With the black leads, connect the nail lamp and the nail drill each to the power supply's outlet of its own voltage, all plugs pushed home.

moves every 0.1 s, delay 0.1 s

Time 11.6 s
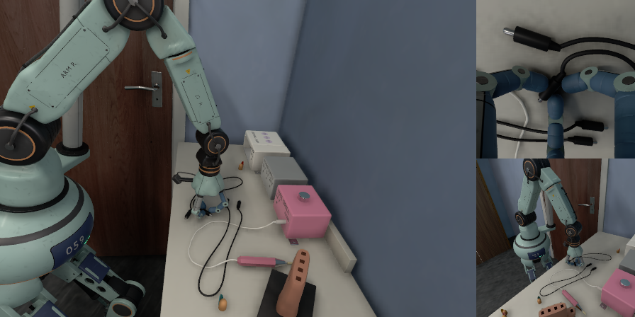C529 R492639413500600500544500590016t500483631i513508631m487508630e452502397

R508501502500495499500i499499500
R505501501m501499500
hold
hold
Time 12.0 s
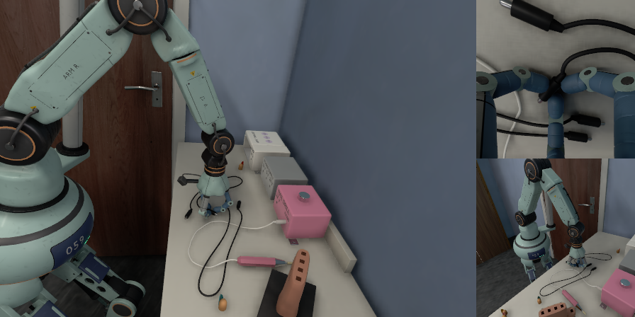C529 R495639414500600500538500592015t500484631i513508631m488507631e453503397

hold
R500500500
R500498500i499500500
R500493500t500498500i502501500m498501500
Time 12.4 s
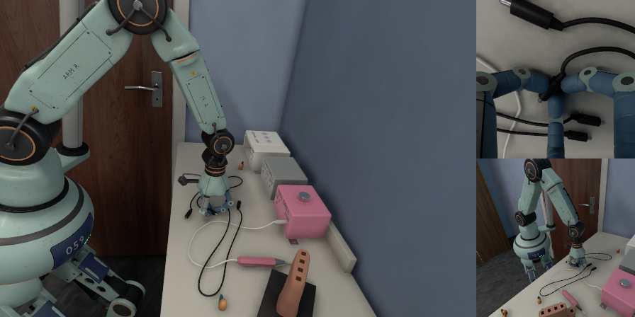C529 R495639414500600500539500592015t500483631i513508631m488507631e453502397

R500487500500499500500t500497500i503502500m497502500
R500485500500495500500
R499488499500490501500i503501501m497502501
R499493499500487500500t500499501i502501501m497501501
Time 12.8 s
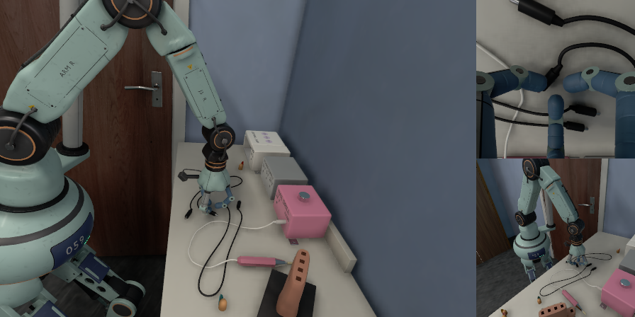C529 R495633414500600500534500594021t500481631i515509631m485509631e449499396

R499497499500485500500t500499501i502501501m497501501
R499498499500484500500t500499501m498501501
R499498499500484500500
R499498499500485500500
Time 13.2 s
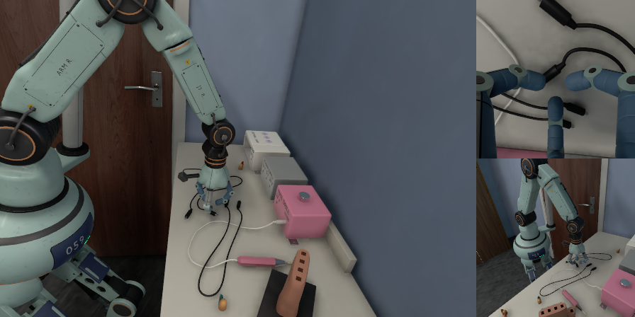C529 R495632413500600500511500599025t500480632i517510632m482510632e448498395

R499499499500487500500
R500499500500490500500
R500499500500494500500
R500500500500497500500
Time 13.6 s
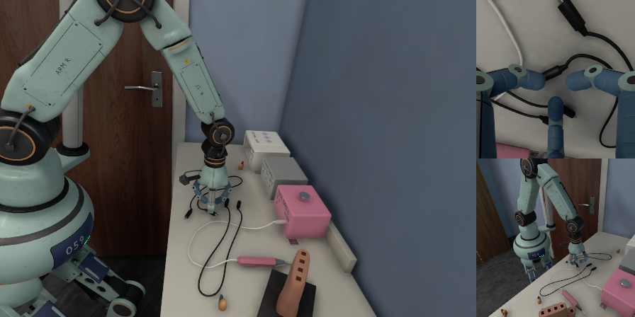C529 R494631413500600500493500600025t500479632i518510632m482510632e447498395

hold
hold
hold
R496501502500504500500t500501500i499499500m501500500
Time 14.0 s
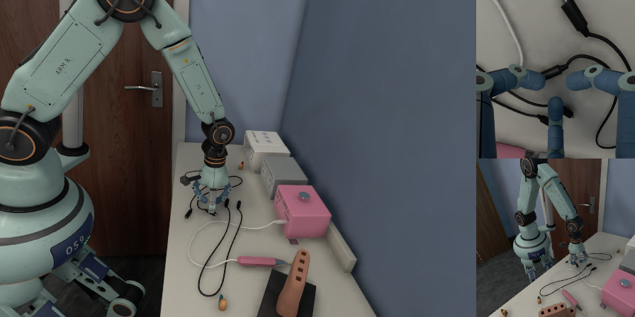C529 R494631413500600500491500600025t500479632i518510632m482510632e448498395

R493504505500507500500t500503498i497498498m503498498
R492510505500507500500t500501500i500499500m500499500
R492515503500507500500t500502499i498499499m502498499
R494517501t500504499i495498498m505497498
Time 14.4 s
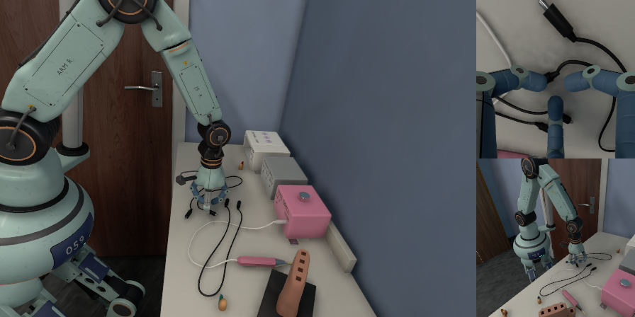C529 R491635415500600500502500600021t500481632i516509631m484509631e449499397

R498516499t500505498i494497497m506497497
R500509499t500499501i501500501m499501501
Rt500500501i499499501m501500501
Rt500501500i498499500m502499500
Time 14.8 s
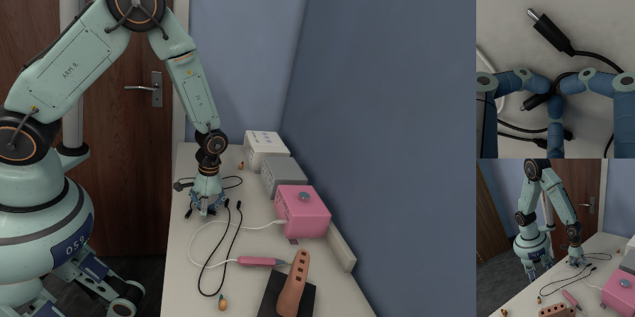C529 R491640415500600500503500600015t500484631i513507631m486508631e451502397

Ri498499499
R500501500t500501500i499500500m501499500
Rt500501500m501499500
R500500500
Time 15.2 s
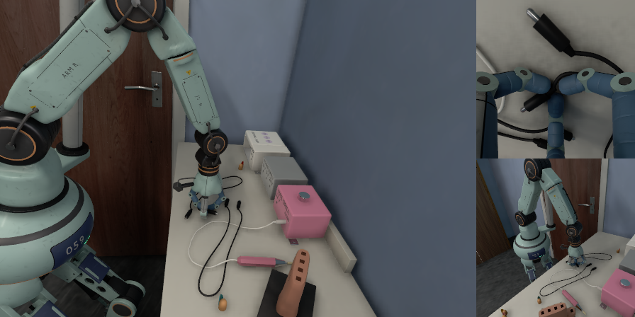C529 R490640415500600500503500600012t500485631i511507630m488507631e452502397

Rt500502500i499499500
Ri498499500m502499499
hold
Rt500501500i499499500m501499500
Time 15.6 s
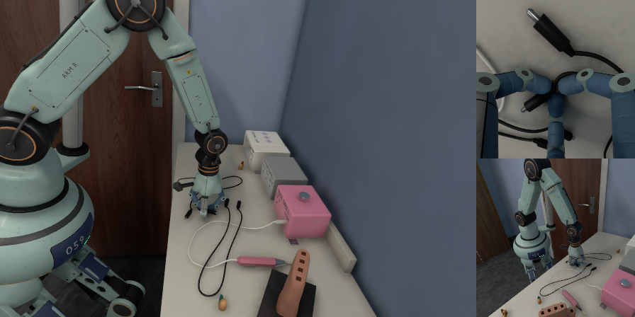C529 R490640415500600500503500600010t500486631i510506631m489507631e451502397

hold
Rm501498500
R500499500
R500490500t500502500
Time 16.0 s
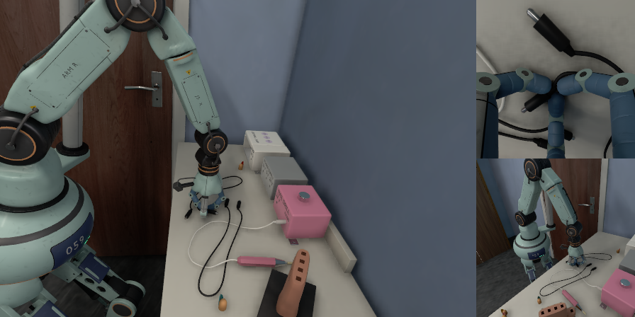C529 R490639415500600500503500600009t500486631i510505630m489507631e451501397

R501480501m502498499
R504472507500498498500
R508470515501495496500i499500500
R515477525502490493500
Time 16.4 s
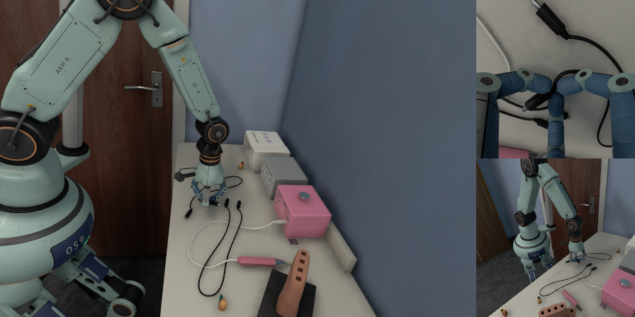C529 R492628418504600501499499600009t500487632i509505630m489507632e444496397

R521488534502487491500t500502499m502498499
R526494537501485492500
R530497537500483494500
R535502531499483498500t500502499i499499500
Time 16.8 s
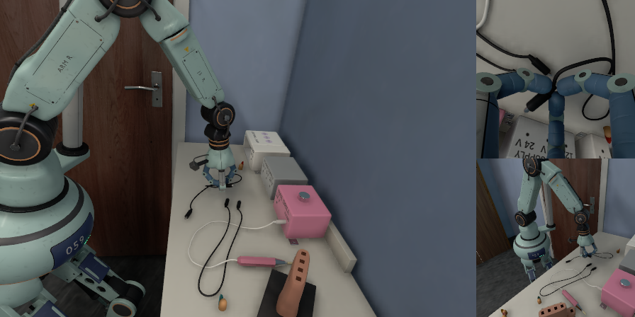C529 R504624433514599504477500597008t500487632i509505630m490507632e446498402

R539506525498483502500
R540510518497485506500t500503499i499499499m503497498
R539513512496488507500t500502499i501500500m502498498
R531513507497493504500t500502499i499500500m502497498
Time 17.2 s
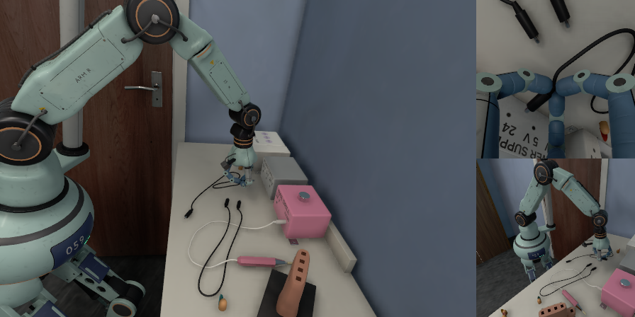C529 R521628441505600501455501590007t500488632i508504630m490507632e459511409

R522511504499497501500i500500501m502497499
R512506501500499500500
hold
hold
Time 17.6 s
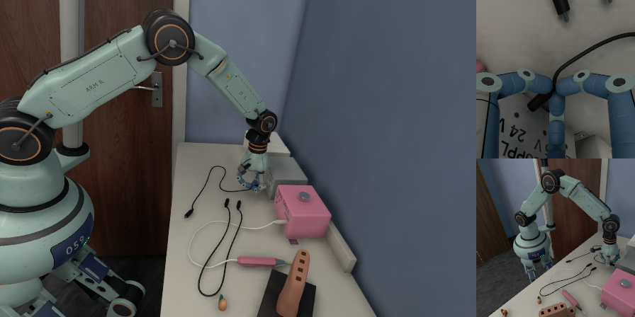C529 R528631442504600501453501588007t500487632i508505631m491507632e463518410

Rt500503499
hold
R503500500499498501500
R506500499499497502500
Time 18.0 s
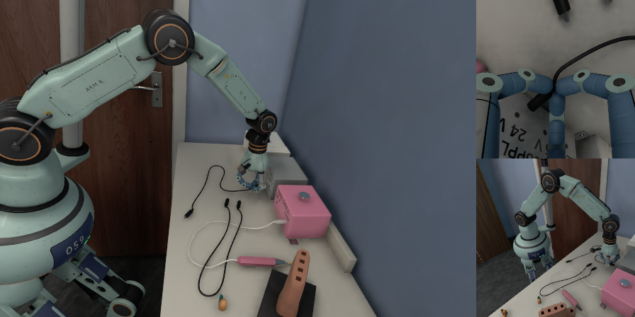C529 R528631442503600500451502587006t500488632i508505631m490507632e463518410

R508500499499497502500
R508500499499497502500
R508500500499498501500
R508500501
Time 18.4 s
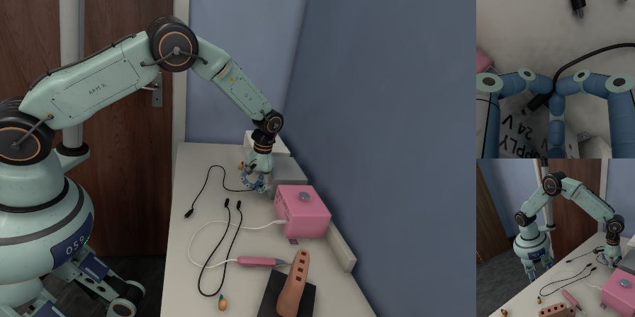C529 R531631441501600499448501586006t500488632i508505631m490507632e466522411

R506498503500497498500
R504497504500496497500
R504496504500497496500i499499499m503496498
R505497504501497495500t500503498i498499498
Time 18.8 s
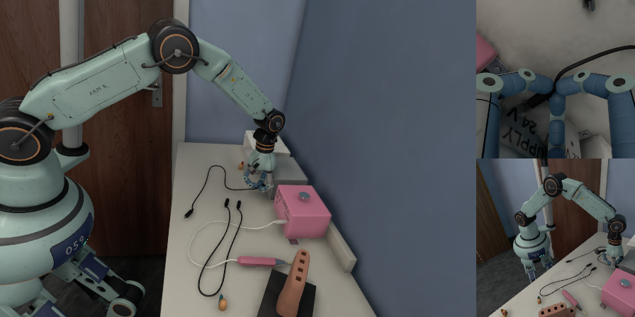C529 R533631442504600498445503583006t500488632i508505631m491508632e465521412

R506498503501498494500t500504498i497498499m504495497
R507498503501499494500i497497498m505495496
R508498503501500494500t500505497i496497498
R509498503501500494500t500506497i495496497m505495496
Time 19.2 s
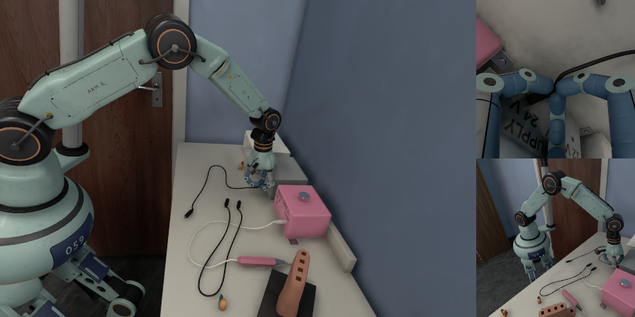C529 R534630443512599499444507583004t500489632i507505631m493507632e464519411

Rm505494496
hold
hold
R504499502t500504497i496496498m504495497
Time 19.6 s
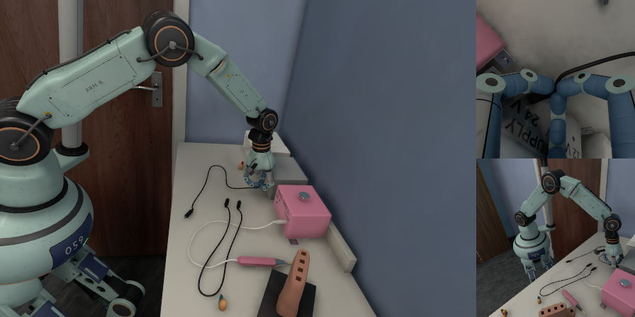C529 R534630443514599500444508583004t500490633i507506631m493508632e463518411

R499499500t500499498i501499499m499498498
R498500499501499498500t500494500i507502501m493501500
R497499499t500492501i509503502m492502501
R494493499500500498500t500493501i509504503m491502502
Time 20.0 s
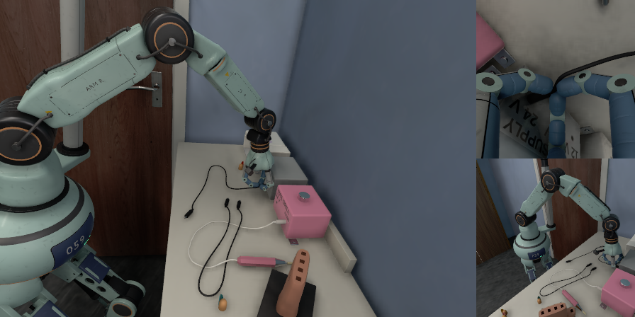C529 R534630442516599501444509582013t500485632i512507631m489508632e462516410

R490488498500501498500t500497500
R486487494500505499500i501501501m498500500
R484488491500509500500
R486494489500513502500
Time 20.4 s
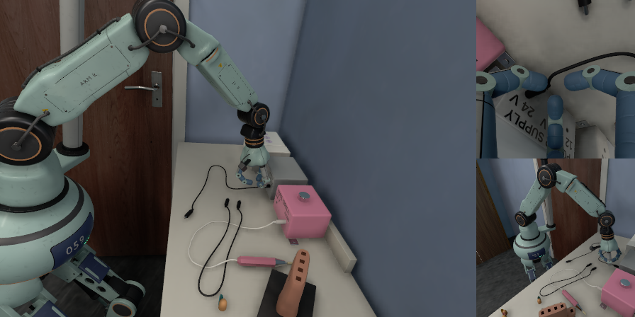C529 R528625440519598499450510586021t500482632i516509633m484509633e457509408

R490501488501515504500m501500500
R492504487501516505500
R492504486501516505500
R492505486501516505500
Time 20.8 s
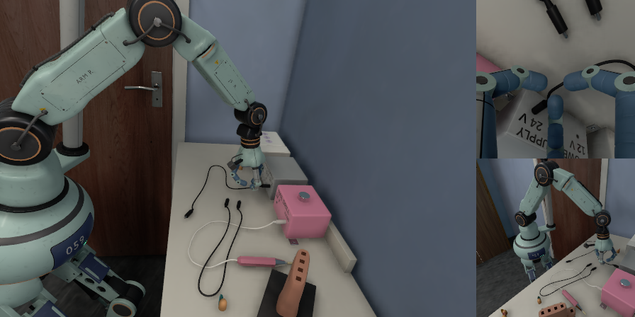C529 R524626435512599498472506596020t500482632i516509633m484509633e456508406

R492505486501516505500
R492504487501516505500
R492504487502515504500
R492504488502514504500
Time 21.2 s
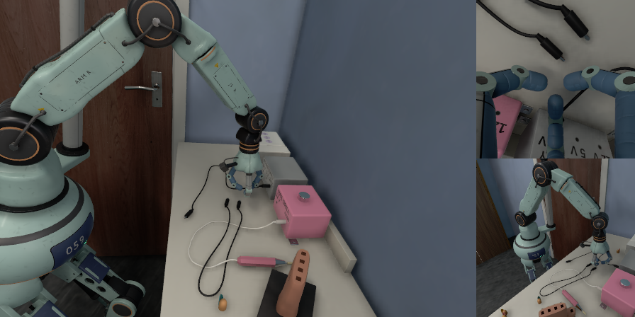C529 R520628429505600498495502600020t500482632i516509633m484509633e457508404

R493503489502513504500
R495502492501510503500
R497502494501507502500
hold
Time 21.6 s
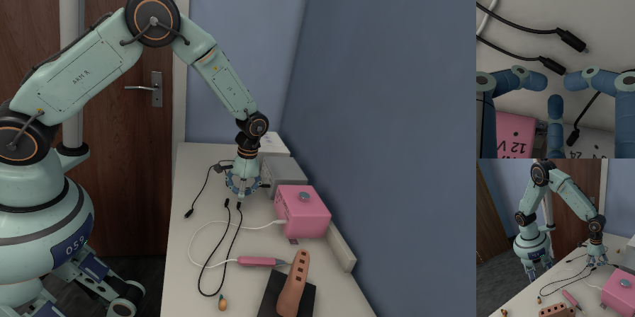C529 R517629425500600500512500599020t500482632i516509633m484509633e457508401

R500500499500501500500
hold
hold
R499505495i499499499m501500500
R498511489500501500500t500502499i496498498m504498498
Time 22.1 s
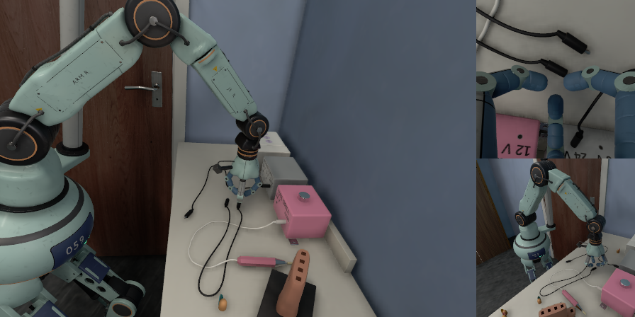C529 R517629425500600500512500599020t500482632i515509633m484509633e458508401

R499517487500502500500t500501500i499500500m501500500
R499519488t500502499i497498498m502498498
R499518492500501500500t500499501i501500501m499500501
R499514496t500501499i498498499m502499499
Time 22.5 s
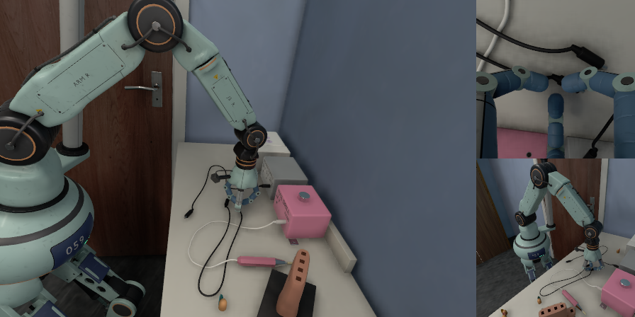C529 R516637419500600500514500599015t500483632i513508632m487508631e461511400

R500507499t500503498i495497497m505497497
Rt500501501i501501501m500500501
hold
R500500500m497502502
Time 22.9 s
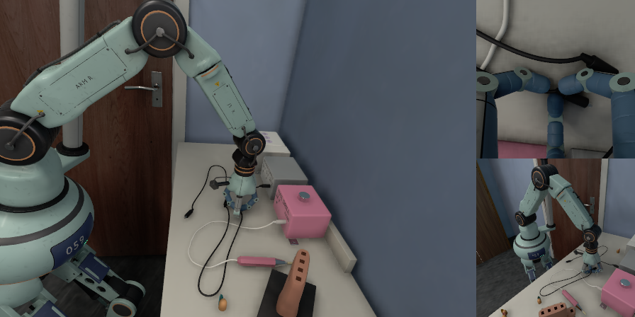C529 R516639419500600500515500599012t500485632i512507631m488506631e461512400

hold
hold
Rt500499500
Rt500502500i498499500m502499500
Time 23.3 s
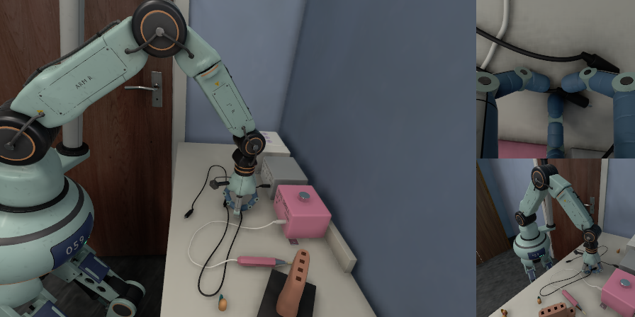C529 R516639419500600500515500599015t500485633i513508632m486508632e461512400

Rt500505500i496498500m504498500
Ri496497500
Rt500500499i499499500m501500500
Rt500502499i496498498m504498498
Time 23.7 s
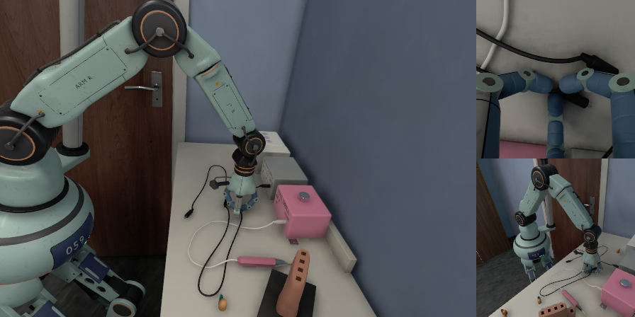C529 R516639419500600500515500599008t500489632i510506633m489506633e461512400

Rt500504498i494496496m507496496
Rt500505497i493496495m508496495
Rt500503498
Rt500502500i496499498m504499498
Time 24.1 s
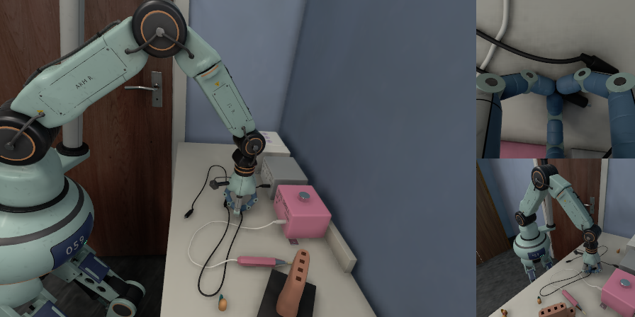C529 R516639419500600500515500599004t500491631i509504631m491504632e462512400

Rt500501500i497500499m503499499
hold
hold
Ri496499498
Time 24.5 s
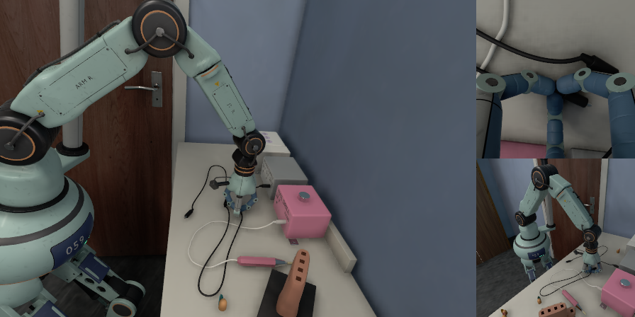C529 R516639419500600500515500599005t500491632i510504632m490505632e461512400

hold
R500499500
R500491500
R500482500
R501474500500503500500
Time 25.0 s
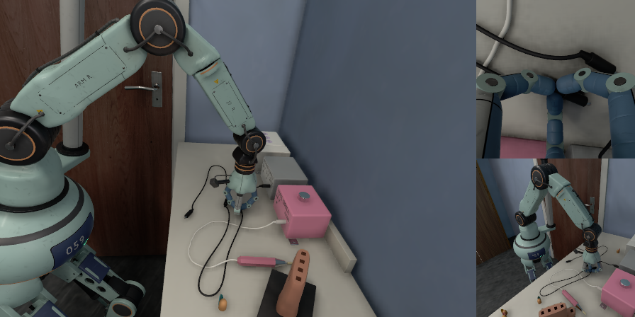C529 R516635419500600500515500599005t500491632i510504632m490505632e460510399

R502471500500507500500
R503481501500511500500
R504494501501515500500
R505500500501517500500
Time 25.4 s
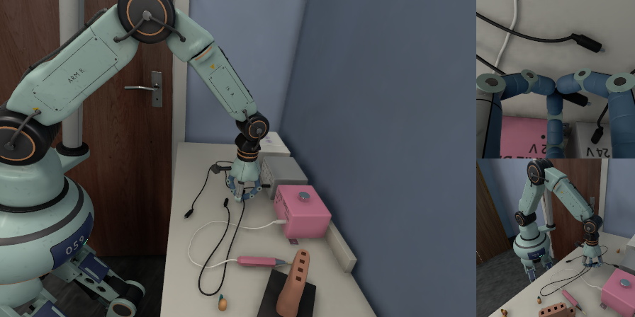C529 R517627419500600501531499595005t500491632i510504632m490505632e456506398

R505500499500518500500
R504500500500517500500
R504500500501517500500
R505501500501517500500
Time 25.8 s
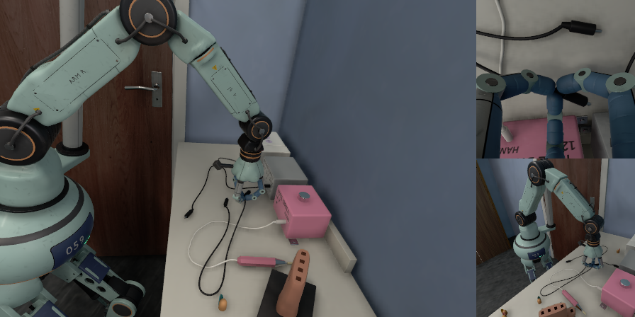C529 R519627419501600501555499584005t500491632i510504632m490505632e457507398

R505501500500518499500
R505500500500518499500
R504500500501517499500
R504500500501517500500
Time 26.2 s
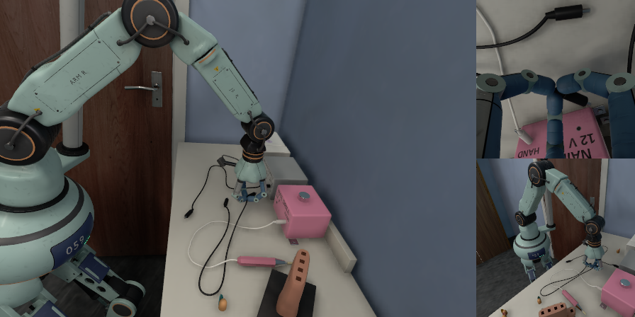C529 R521627419502600501575497566005t500491632i510504632m490505632e458508398

R505500500500517500500
R505500500500517499500
R504500500501517499500
R504500500501517500500
